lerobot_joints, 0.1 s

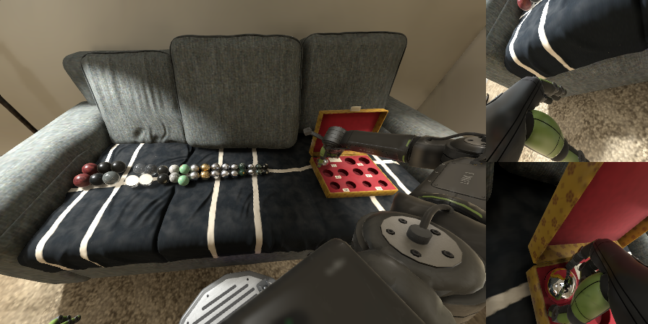R joints 71 91 -94 94 -133 63 -88, 371 -635 51, 0 -1 -100, 33 -94 1, 40, tips 15 9 124, 15 83 125, 6 45 63, -10 43 56, -22 42 51. L joints -43 30 23 135 33 -59 7, 264 349 -26, 0 0 -100, -100 0 0, 96, tips 15 12 123, 21 -106 124, 4 -106 125, -13 -107 122, -28 -104 102. Torso joints 81. Base. Head -30 45. Camera 88 -41 580, 61 -35 -71, -50 -87 0
{"right_j1.pos": 70.9, "right_j2.pos": 90.9, "right_j3.pos": -93.9, "right_j4.pos": 94.2, "right_j5.pos": -132.7, "right_j6.pos": 62.6, "right_j7.pos": -87.8, "right_grip.pos": 42, "right_thumb_x.pos": 15.1, "right_thumb_y.pos": 8.8, "right_thumb_z.pos": 124.4, "right_index_x.pos": 14.7, "right_index_y.pos": 83.4, "right_index_z.pos": 125.1, "right_middle_x.pos": 6.2, "right_middle_y.pos": 44.6, "right_middle_z.pos": 63.0, "right_ring_x.pos": -10.5, "right_ring_y.pos": 42.8, "right_ring_z.pos": 55.9, "right_little_x.pos": -22.1, "right_little_y.pos": 42.1, "right_little_z.pos": 50.8, "left_j1.pos": -42.9, "left_j2.pos": 29.5, "left_j3.pos": 23.2, "left_j4.pos": 134.6, "left_j5.pos": 33.0, "left_j6.pos": -59.2, "left_j7.pos": 6.8, "left_grip.pos": 100, "left_thumb_x.pos": 15.0, "left_thumb_y.pos": 12.0, "left_thumb_z.pos": 123.1, "left_index_x.pos": 21.1, "left_index_y.pos": -105.7, "left_index_z.pos": 124.2, "left_middle_x.pos": 4.0, "left_middle_y.pos": -106.2, "left_middle_z.pos": 125.3, "left_ring_x.pos": -12.6, "left_ring_y.pos": -106.9, "left_ring_z.pos": 121.5, "left_little_x.pos": -28.2, "left_little_y.pos": -104.4, "left_little_z.pos": 102.2, "t1.pos": 80.6, "forward.pos": 0.0, "left.pos": 0.0, "turn_left.pos": 0.0, "pan.pos": -30.0, "tilt.pos": 45.0}

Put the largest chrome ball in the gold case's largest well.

{"right_j1.pos": 71.0, "right_j2.pos": 91.0, "right_j3.pos": -93.7, "right_j4.pos": 94.4, "right_j5.pos": -132.2, "right_j6.pos": 63.0, "right_j7.pos": -88.3, "right_grip.pos": 43, "right_thumb_x.pos": 15.2, "right_thumb_y.pos": 8.6, "right_thumb_z.pos": 124.4, "right_index_x.pos": 14.8, "right_index_y.pos": 83.9, "right_index_z.pos": 125.2, "right_middle_x.pos": 6.2, "right_middle_y.pos": 44.7, "right_middle_z.pos": 63.0, "right_ring_x.pos": -10.7, "right_ring_y.pos": 43.1, "right_ring_z.pos": 55.7, "right_little_x.pos": -21.4, "right_little_y.pos": 41.2, "right_little_z.pos": 51.4, "left_j1.pos": -42.9, "left_j2.pos": 29.5, "left_j3.pos": 23.2, "left_j4.pos": 134.6, "left_j5.pos": 33.0, "left_j6.pos": -59.3, "left_j7.pos": 6.8, "left_grip.pos": 100, "left_thumb_x.pos": 15.0, "left_thumb_y.pos": 12.0, "left_thumb_z.pos": 123.1, "left_index_x.pos": 21.1, "left_index_y.pos": -105.6, "left_index_z.pos": 124.2, "left_middle_x.pos": 4.0, "left_middle_y.pos": -106.2, "left_middle_z.pos": 125.3, "left_ring_x.pos": -12.6, "left_ring_y.pos": -106.9, "left_ring_z.pos": 121.5, "left_little_x.pos": -28.2, "left_little_y.pos": -104.4, "left_little_z.pos": 102.2, "t1.pos": 80.6, "forward.pos": 0.1, "left.pos": 0.2, "turn_left.pos": 0.0, "pan.pos": -29.9, "tilt.pos": 45.0}
